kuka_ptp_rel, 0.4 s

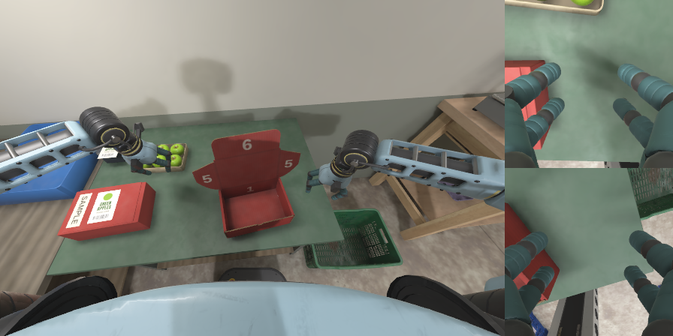R joints 81 68 -97 126 -106 76 -14, 394 -236 134, 8 2 -100, -28 -96 -4, 70, tips 18 -43 131, 19 43 131, -19 43 131, -19 -43 131. L joints 83 77 -91 118 -105 74 -37, 459 319 177, 23 1 -97, 16 -99 3, 49, tips 18 33 131, 19 -32 131, -19 -32 131, -19 32 131. Torso joints 771. Base. Head 0 55. Camera 125 0 640, 57 0 -82, 0 -100 0

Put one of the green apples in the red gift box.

R: GRIP(70.3)
L: PTP_REL {A1 -5.43, A2 -3.87, A3 -1.16, A4 -17.64, A5 -3.09, A6 -14.55, A7 -12.35}
L: GRIP(49.3)
L: SET_middle({middle_x 0.0, middle_y -1.1, middle_z 0.5})
L: SET_ring({ring_x 0.0, ring_y 0.6, ring_z 0.0})
